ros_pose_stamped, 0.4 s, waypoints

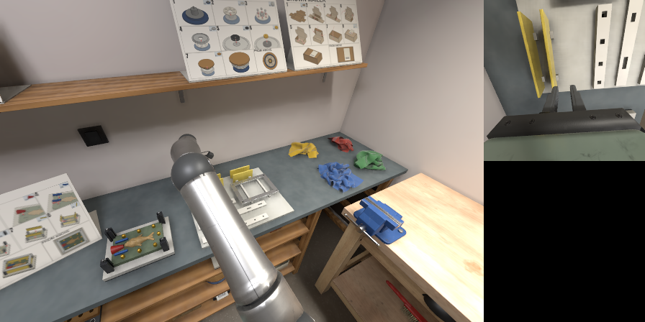R 705 40 974, 0 0 -100, -100 0 0, 22. Base. Camera 12 114 1604, 73 -33 -60, -41 -91 0
pose: {position: {x: 0.7051, y: 0.0396, z: 0.9737}, orientation: {x: 0.708, y: -0.706, z: -0.001, w: 0.002}}
gripper: {position: 0.0224}
base: {forward: 0.0000, left: 0.0000, turn_left: 0.000}

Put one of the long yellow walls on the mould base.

pose: {position: {x: 0.7316, y: -0.0151, z: 0.9623}, orientation: {x: 0.708, y: -0.706, z: 0.001, w: 0.002}}
base: {forward: 0.0000, left: 0.0001, turn_left: 0.000}
